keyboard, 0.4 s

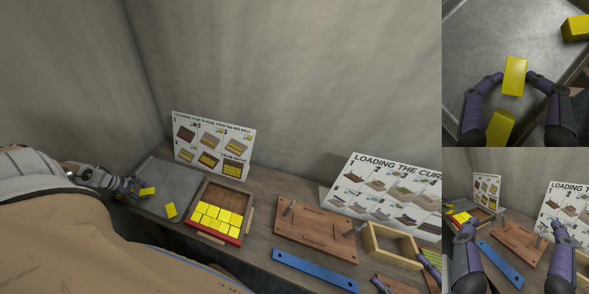R 420 470 60, -30 14 94, 95 1 30, 126, tips 0 -74 146, 0 74 147. L -358 703 397, 52 83 21, 38 0 -92, 39, tips 0 27 146, 0 -28 147. Base. Head 33 45. Camera 730, 0 71 71, 100 0 0

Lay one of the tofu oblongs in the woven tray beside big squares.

L> a1 r6 x19 thumb 0 -6 -2 index 0 9 -3
